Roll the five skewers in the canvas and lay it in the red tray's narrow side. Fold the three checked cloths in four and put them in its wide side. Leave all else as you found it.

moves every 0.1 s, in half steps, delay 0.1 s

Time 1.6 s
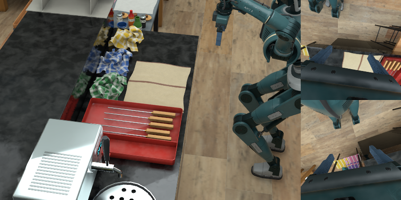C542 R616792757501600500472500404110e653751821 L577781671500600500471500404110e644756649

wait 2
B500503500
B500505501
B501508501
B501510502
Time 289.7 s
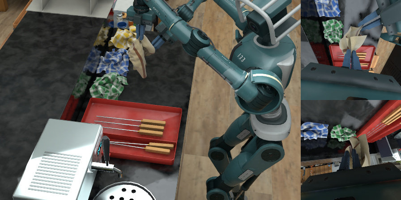C542 R499789653432564464547500412010e572758739 L488765640497600492593500463004e542740600

R500500500500500500497
hold
hold
hold
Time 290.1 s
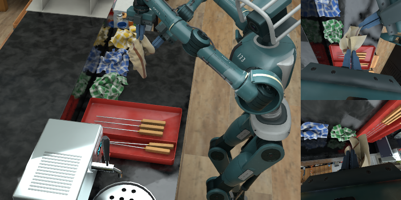C542 R499789653432564464547500412002e572758739 L488765640497600492593500463004e542740600

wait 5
R504498505496502492500 L504502498500508500497
R508496510491504484500 L508502496500518500500
R511494512490504483500 L510502492501522498500e489486459
R512494515490504483500 L512504493501522498504
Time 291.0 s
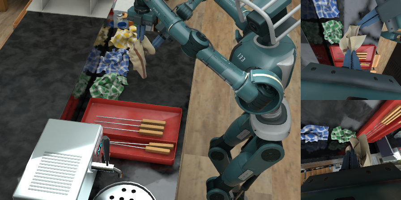C542 R500788654436567463545494411002e572758740 L488765639496600492590500457003e540739595

R512494518490504483500 L513504495500520500500
R513494516488504482500 L513504495500520500500
R513494516488504482500 L513504492498522499500
R514494519490504483500 L513504492498522499500
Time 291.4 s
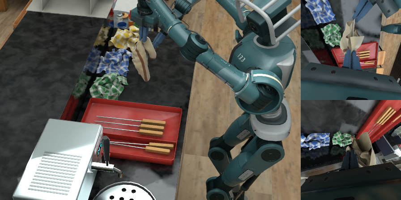C542 R502787657443571459541481411002e575759742 L491766638495600493582500443004e538737587

R515494520490504483500 L513504492500522500500
R516496523489506480500 L514504490500522500500
R515496525489506480500 L513504487498520499500
R515496527491504482500 L513502485498520499500
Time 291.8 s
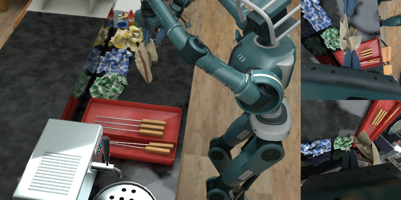C542 R505785661452574454535468412002e578760744 L495767637493600495571501430004e537737581

R516498530492506480500 L512502482497520501500
R516496530491506482500 L512502482497520501500
R516490523490504483500 L517504492498522499500e500494478
R515490520488504482500 L516506494498522499500
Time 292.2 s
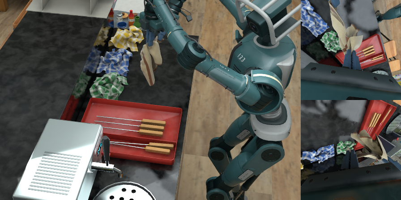C542 R509783666460577450527457414002e581761746 L498768634493600495559500419003e536737575

R515490520488504482500 L516506491500522500500
R514490522490504483500 L516506491501522498500
R514490519490504483500 L516504491498522499500
R514490519489504480500 L516504494498522499500
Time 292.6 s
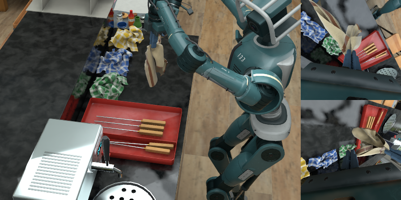C542 R512781671469577444518447417002e584762748 L501769633492600496545500411003e535737570

R515490520489504480500 L514506493500522500500e504494481
R515490517490504483500e514498505 L514506493500522500500e509486480
R513492516490504483500 L516504491500522500500e507490483
R512492518490504483500 L513502492498520499500e501498484
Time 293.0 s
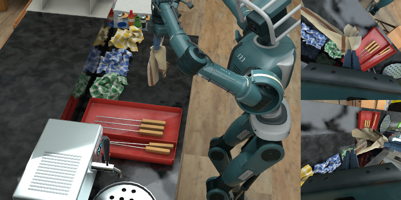C542 R515779675478576439508439421002e586763749 L505770632491600497529500404003e536736566

R511492520490506483500 L510504492498520499500e497502486
R511492520490506483500 L510504492498522499500
R510494517491506482500 L510504490498522499500
R509496516491504482500 L508502488498518499500
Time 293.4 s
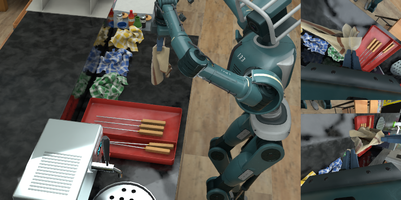C542 R518777678485573433497432427003e588763750 L508771631491600500512501401004e536736563

R504498515495504489500 L502502489497510501504
hold
L498500492496500499504
R499502509503502499504
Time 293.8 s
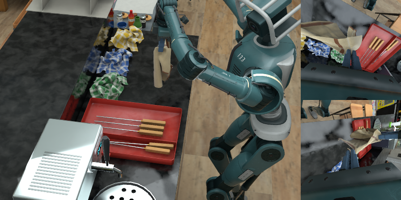C542 R519776679490570429491428431003e588764750 L509771631491600502503502400005e535737561

hold
hold
hold
hold
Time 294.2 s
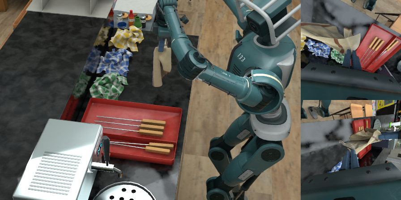C542 R519776679491570429491428431003e588764750 L509771631492600502503502400005e535737561

hold
hold
hold
hold
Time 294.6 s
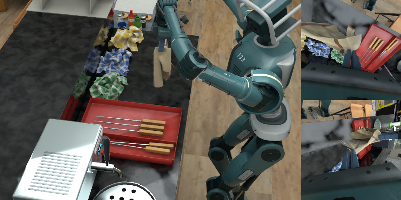C542 R519776679491570429491428431003e588764750 L509771631492600502503502400005e535737561

hold
hold
hold
hold
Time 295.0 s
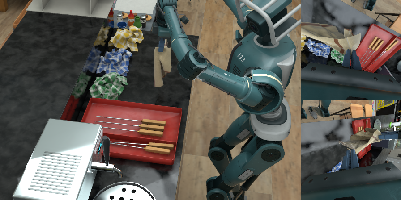C542 R519776679491570429491428431003e588764750 L509771631492600502503502400005e535737561

hold
hold
hold
hold
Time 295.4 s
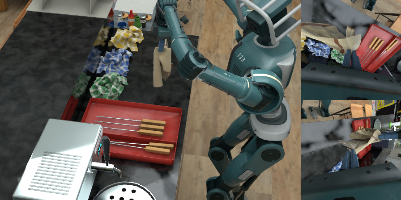C542 R519776679491570429491428431003e588764750 L509771631492600502503502400005e535737561

hold
hold
hold
hold
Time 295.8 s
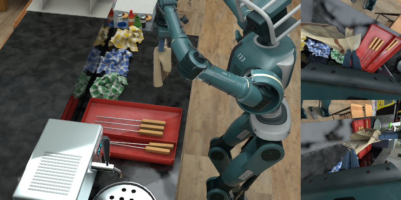C542 R519776679491570429491428431003e588764750 L509771631492600502503502400005e535737561

hold
hold
hold
hold
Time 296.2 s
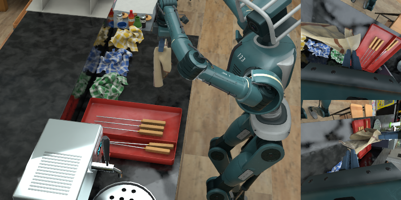C542 R519776679491570429491428431003e588764750 L509771631492600502503502400005e535737561

hold
hold
hold
hold
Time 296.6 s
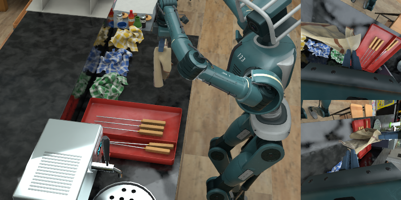C542 R519776679491570429491428431003e588764750 L509771631492600502503502400005e535737561

hold
hold
hold
hold
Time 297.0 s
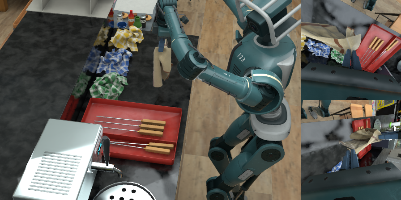C542 R519776679491570429491428431003e588764750 L509771631492600502503502400005e535737561

hold
hold
hold
hold
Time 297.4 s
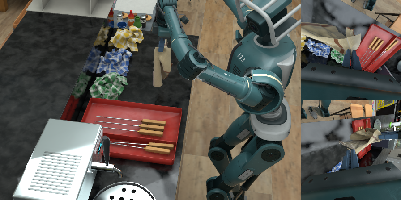C542 R519776679491570429491428431003e588764750 L509771631492600502503502400005e535737561

hold
hold
hold
hold
